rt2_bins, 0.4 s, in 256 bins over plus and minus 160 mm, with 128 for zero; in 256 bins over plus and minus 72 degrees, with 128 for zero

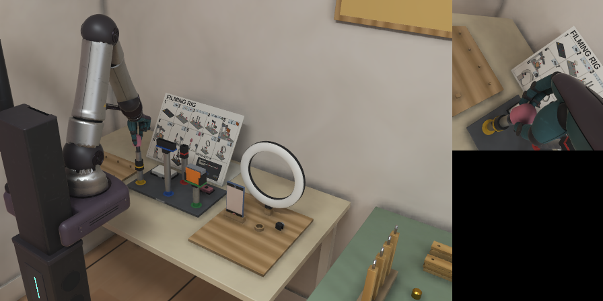R 457 196 951, 1 0 -100, 86 52 0, 25, tips 16 23 125, 24 63 125, 6 63 126, -11 43 56, -22 42 51. Base. Camera -679 -1016 1781, 72 50 -47, 58 -81 2

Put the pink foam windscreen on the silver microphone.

0 128 128 123 128 128 128 229 128 128 128 128 128 128 128 128 128 128 128 128 128 128 128 128 128 128
